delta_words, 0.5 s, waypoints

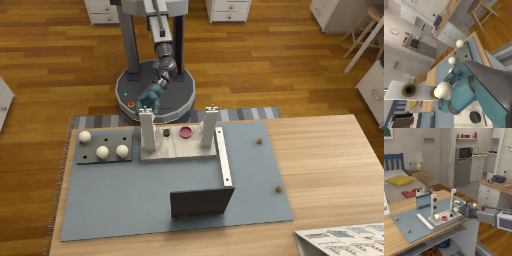R -129 809 601, 17 3 -98, -88 45 -14, 42, tips 14 14 122, 23 71 123, 6 72 123, -7 29 65, -17 31 56. Base. Camera 973, 4 83 56, 100 -5 0

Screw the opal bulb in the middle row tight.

R up 3 away 12 tipnear 6 tipleft 60 open 9t501500500i500509500m500509500r499502511l499501509 B500500500
